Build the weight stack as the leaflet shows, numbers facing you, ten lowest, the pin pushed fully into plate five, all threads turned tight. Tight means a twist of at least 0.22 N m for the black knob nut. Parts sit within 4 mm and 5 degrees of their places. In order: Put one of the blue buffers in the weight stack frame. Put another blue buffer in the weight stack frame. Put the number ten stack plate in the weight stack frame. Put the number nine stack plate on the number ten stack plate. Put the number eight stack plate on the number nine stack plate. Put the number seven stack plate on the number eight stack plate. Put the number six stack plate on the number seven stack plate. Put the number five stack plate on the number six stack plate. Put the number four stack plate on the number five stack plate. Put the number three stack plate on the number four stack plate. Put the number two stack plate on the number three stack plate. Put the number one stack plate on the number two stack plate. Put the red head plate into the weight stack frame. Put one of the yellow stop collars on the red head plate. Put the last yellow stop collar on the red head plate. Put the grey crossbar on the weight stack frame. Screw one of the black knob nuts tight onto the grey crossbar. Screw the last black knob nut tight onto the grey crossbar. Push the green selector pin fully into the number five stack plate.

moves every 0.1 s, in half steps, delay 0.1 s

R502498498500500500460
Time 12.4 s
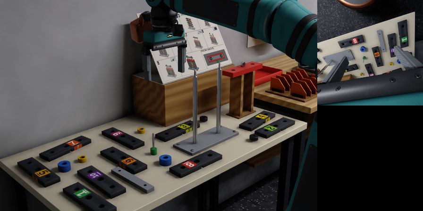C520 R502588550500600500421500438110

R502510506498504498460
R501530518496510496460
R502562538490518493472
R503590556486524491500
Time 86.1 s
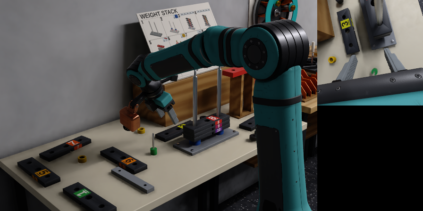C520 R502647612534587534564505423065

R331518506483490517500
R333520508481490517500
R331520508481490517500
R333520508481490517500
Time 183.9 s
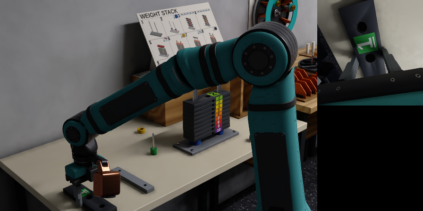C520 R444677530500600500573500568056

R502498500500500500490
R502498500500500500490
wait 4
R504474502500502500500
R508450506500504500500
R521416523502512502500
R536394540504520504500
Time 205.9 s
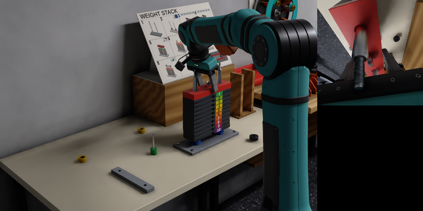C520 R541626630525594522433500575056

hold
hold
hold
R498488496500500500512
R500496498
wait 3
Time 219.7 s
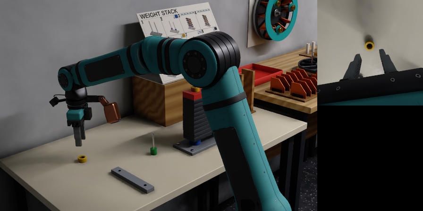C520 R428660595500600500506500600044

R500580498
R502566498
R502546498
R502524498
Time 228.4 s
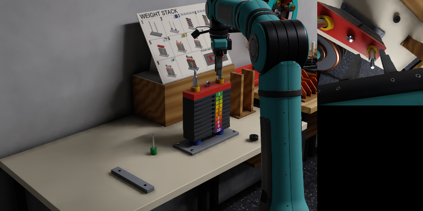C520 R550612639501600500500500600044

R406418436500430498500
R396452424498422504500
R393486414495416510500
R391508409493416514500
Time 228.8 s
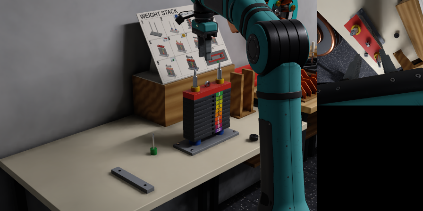C520 R535597630503600501462500593044

R391524403489414513500
R394536402489414511500
R398550398492416508500
R404564394494418506500
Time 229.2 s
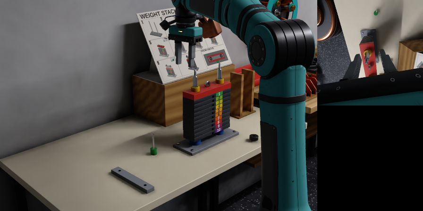C520 R517600614497600496422501562044

R412582395496422504500
R420594397498424502500
R426604399502430500500
R432610402504434500500
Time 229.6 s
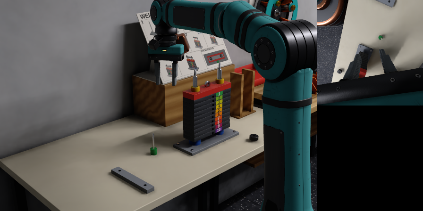C520 R501613597499600492402500519044

R436612404506436502500
R438614404506436502500
R437614406508436504500
R437614406506438504500
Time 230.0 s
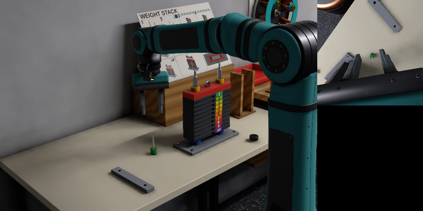C520 R490632580502600495402500479044

R437612408506440504500
R441604412506442504500
R452586427504452504500
R465564444502464504500
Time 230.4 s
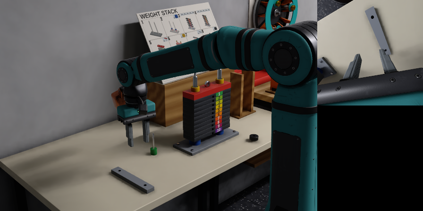C520 R479651565502600499416501445044

R480538467500480502500
hold
R498504496500498502500
hold
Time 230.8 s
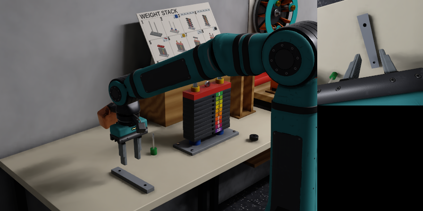C520 R474660557501600500427500432044

hold
R502526500
R502554500
R502578500
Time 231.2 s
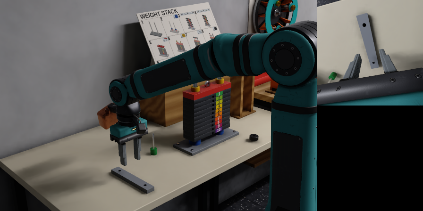C520 R474660557500600500427500432044

R502582500
R502566500
R502548498
R502524498
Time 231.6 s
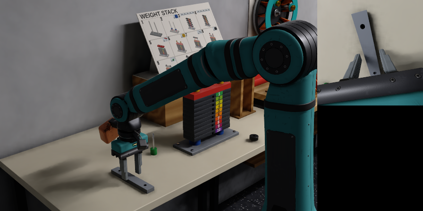C520 R474674558500600500427500432044

hold
hold
R502498500500500500460
R502498500500500500460
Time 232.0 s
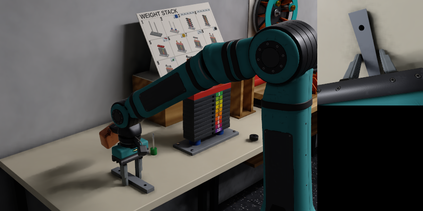C520 R474677558500600500427500432044

R500498500500500500462
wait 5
R504498500
hold
hold
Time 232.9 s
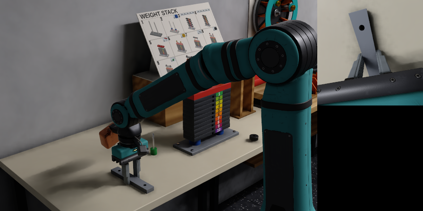C520 R474677558500600500427500432029

hold
R502474502
R506448506500496500500
R517414517500486500500
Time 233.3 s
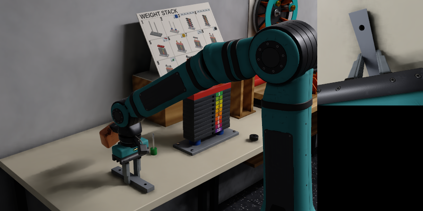C520 R474676558500600500427500432029

R530390528500476500500
R542372543500468498500
R547362551498462498500
R551358555498458496500
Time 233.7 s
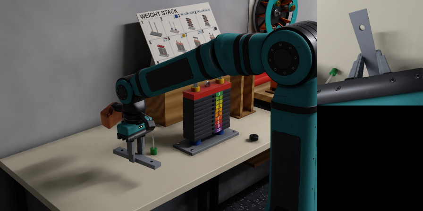C520 R479657563500600500437500422029

R555358557498456496500
R558362562500454496500
R564366568500454498500
R570372574500452498500
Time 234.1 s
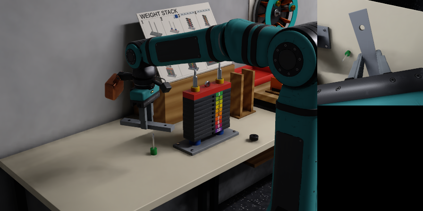C520 R488634574502600499460500408029

R576380579500450498500
R583390585500446498500
R589400591500444500500
R595410596500442500500
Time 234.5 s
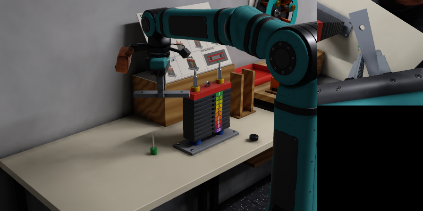C520 R501614588503600500490500401029

R596418600500442500500
R600426602502442502500
R602432604500442502500
R602438604500442502500
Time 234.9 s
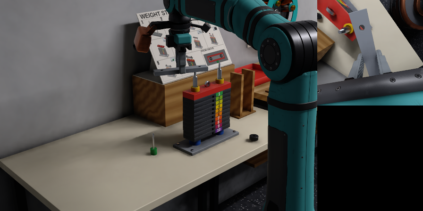C520 R518600605501600500525500403029

R600450602500442500500
R592484598500446500500
R583522589500450500500
R560550568500464500500
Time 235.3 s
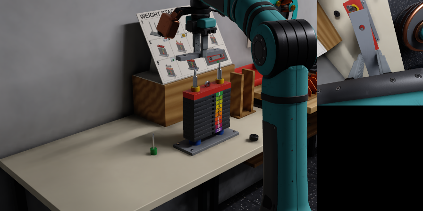C520 R534593622500600500556500417029

R536556542502478500500
R515542517
hold
hold
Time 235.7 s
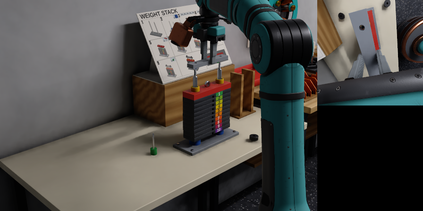C520 R541602630500600500566500425029

R498498498500500500500
hold
hold
hold
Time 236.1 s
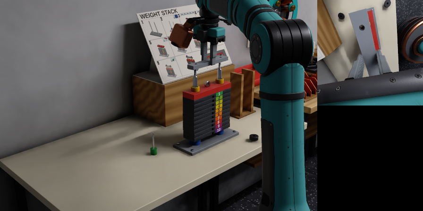C520 R541602630500600500566500425029

R498494496
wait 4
R498502496
R498506496
R498510496500498500500
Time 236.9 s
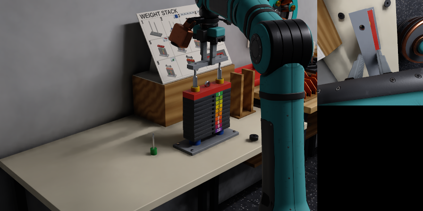C520 R540602630500600500566500425029

R500510498
R500510498
R500510498
hold
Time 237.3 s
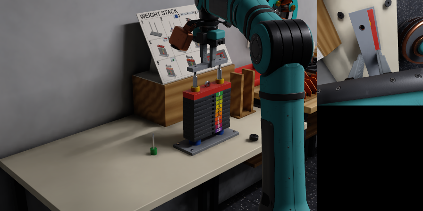C520 R540605630500600500567500426029

hold
hold
hold
R500504496
R500514496
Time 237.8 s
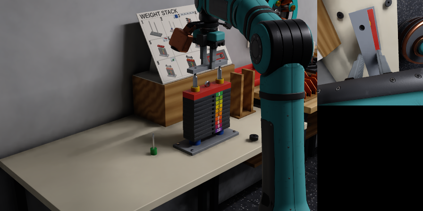C520 R540606630500600500567500426029

R500520496
R498520498
hold
hold
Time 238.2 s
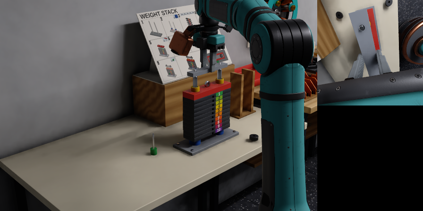C520 R540609630500600500567500426029

R500500498
hold
hold
R500496498
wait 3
R498498496500500500515
hold
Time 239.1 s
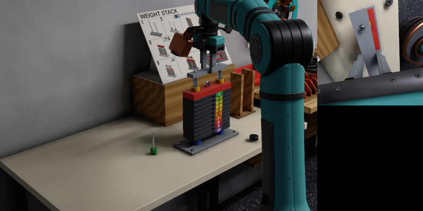C520 R540610630500600500567500426029

hold
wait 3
R504472496
R512448497
R542432494502498498500
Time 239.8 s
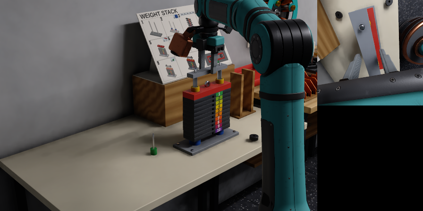C520 R540609630500600500567500426044

R577438492502494496500
R613470489502490496500
R631512486502486498500
R621566487502484498500
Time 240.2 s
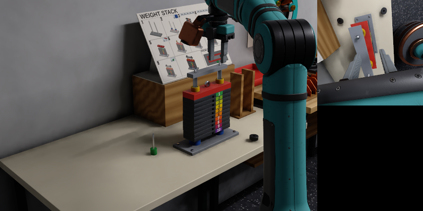C520 R551600629501600501569500428044

R599604492500484500500
R572632494500486500500
R558646497498486500500
R550652497498486500500
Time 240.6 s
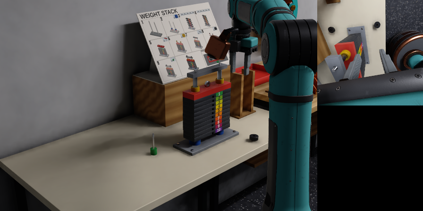C520 R570615628500600501576501435044

R548650499498486500500
R546648499500488500500
R544642497500488500500
R536620496500490500500
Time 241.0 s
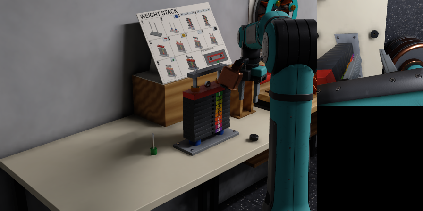C520 R578641628500600500581500441044

R528590498
R516550497500496500500
hold
hold
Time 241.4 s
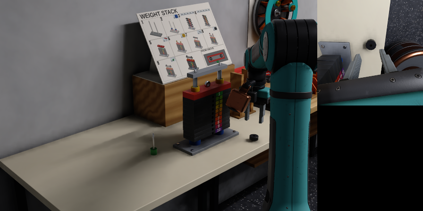C520 R584659628500600500583500445044

hold
hold
R500524498
R500552498
R500576498
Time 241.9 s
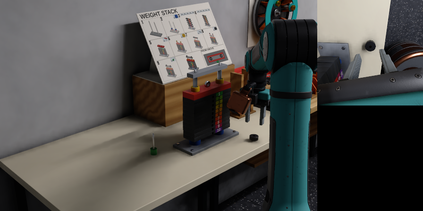C520 R584660628500600500584500445044

R502578498
R500564498
R500546498
R500524498
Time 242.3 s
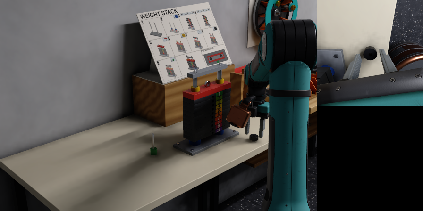C520 R584674628500600500584500445044

R500508498
hold
R500498496500500500460
R500496496500500500460
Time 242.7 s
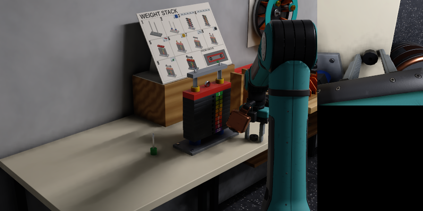C520 R584677628500600500584500445044

R500496498500500500466
hold
hold
hold
R498476498
